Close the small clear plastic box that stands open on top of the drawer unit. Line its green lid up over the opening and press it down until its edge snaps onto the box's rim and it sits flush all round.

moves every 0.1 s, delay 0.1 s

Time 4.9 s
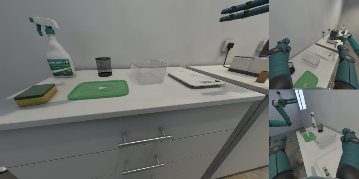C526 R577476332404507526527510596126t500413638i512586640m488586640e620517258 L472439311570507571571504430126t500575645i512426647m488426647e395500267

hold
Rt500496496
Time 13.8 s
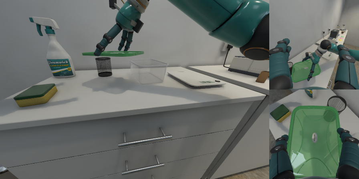C526 R482506343445578529542496591126t500420642i512570648m488582642e574498303 L472439311570507571571504430126t500575645i512426647m488426647e395500266

R527498520500519500500e509502497
R527499520500518500500
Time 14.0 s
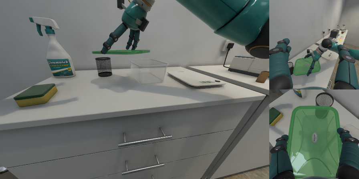C526 R488505348450578537555496584126t500420642i512570648m488582642e577498303 L472439311570507571571504430126t500575645i512426647m488426647e395500266

R527500520500518500500
R526502521500519500500
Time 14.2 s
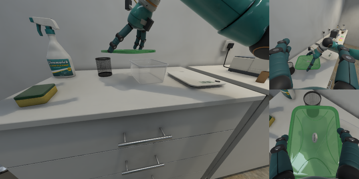C526 R494505352455578543566496575126t500420642i512570648m488582642e579498302 L472439311570507571571504430126t500575645i512426647m488426647e395500266

R526503520500519499500
R525504519500518499500
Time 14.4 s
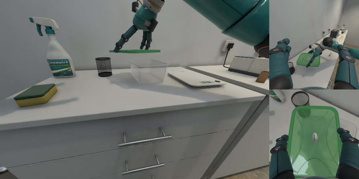C526 R500505357461578549576497565126t500420642i512570648m488582642e581498302 L472439311570507571571504430126t500575645i512426647m488426647e395500266

R523504518500516500500
R520505516500514500500
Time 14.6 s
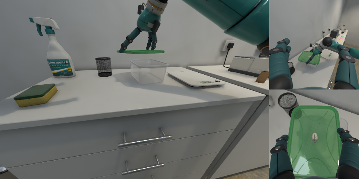C526 R505506361469578554584496554126t500420642i512570648m488582642e582497302 L472439311570507571571504430126t500575645i512426647m488426647e395500266

R516505513500512500500
R513506510500510500500
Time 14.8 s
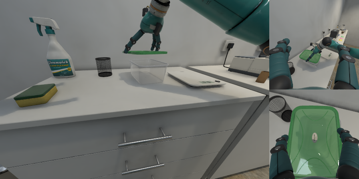C526 R510507365475578557589497545126t500420642i512570648m488582642e583497301 L472439311570507571571504430126t500575645i512426647m488426647e395500266

R511507508500506499500
R508508506e501506497
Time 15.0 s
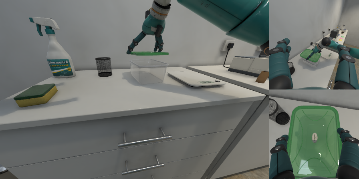C526 R513508368479578558593497537126t500420642i512570648m488582642e583497301 L472439311570507571571504430126t500575645i512426647m488426647e395500266

R504505503500501500500e500505498
R501502501
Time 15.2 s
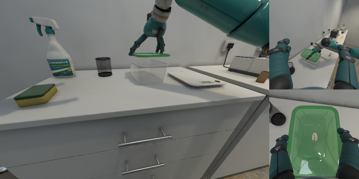C526 R515510369481579559593496536126t500420642i512570648m488582642e584498301 L472439311570507571571504430126t500575645i512426647m488426647e395500266

hold
hold
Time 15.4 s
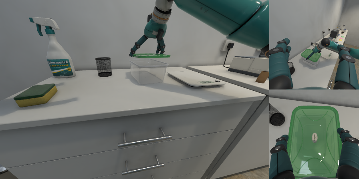C526 R515510369481579559594497535126t500420642i512570648m488582642e584499301 L472439311570507571571504430126t500575645i512426647m488426647e395500266

R499502499498500501500
R499505498495500502500
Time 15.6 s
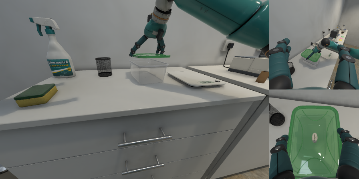C526 R515510369481579559594497535126t500420642i512570648m488582642e584499301 L472439311570507571571504430126t500575645i512426647m488426647e395500266

R499507499495500502500
R500508499497500501500
